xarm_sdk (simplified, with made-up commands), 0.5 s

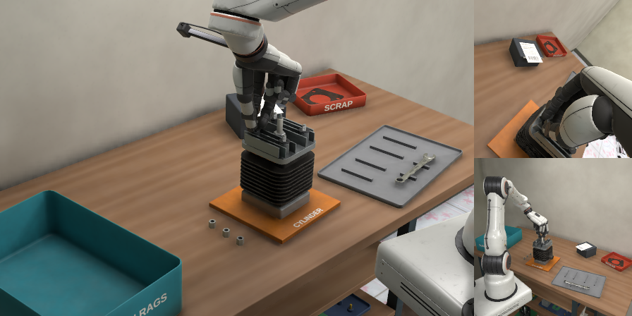R 529 227 205, 1 1 -100, 52 -86 -1, 1, tips 21 55 177, 33 79 178, 9 76 177, -14 58 83, -30 58 75. Base. Camera -661 964 904, 75 -44 -49, -49 -87 2
arm.set_servo_cartesian([529.0, 227.4, 205.4, -179.6, -0.9, 31.1])
arm.set_gripper_position(8)
arm.move_thumb(21.2, 54.9, 176.7)
arm.move_index(33.5, 78.7, 178.0)
arm.move_middle(8.8, 76.4, 177.4)
arm.move_ring(-13.6, 57.9, 83.1)
arm.move_little(-30.2, 57.7, 75.1)
base.move(0.0, 0.0, 0.0)

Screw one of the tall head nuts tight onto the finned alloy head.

arm.set_servo_cartesian([532.4, 227.2, 203.0, -179.5, 0.3, -29.0])
arm.set_gripper_position(0)
arm.move_thumb(22.4, 66.1, 173.4)
arm.move_index(32.1, 73.1, 176.1)
arm.move_middle(8.4, 73.7, 176.1)
arm.move_ring(-14.2, 60.4, 79.8)
arm.move_little(-30.6, 59.5, 72.3)
base.move(-0.1, 0.0, 0.0)
